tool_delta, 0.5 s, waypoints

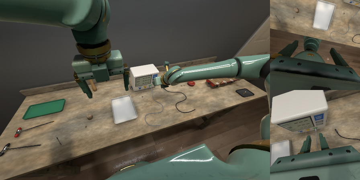R 148 422 458, -18 76 62, 96 0 28, 28. L -88 223 204, 0 100 0, 96 0 28, 110. Camera 1416, 0 74 68, 100 0 0

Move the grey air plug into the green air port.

done
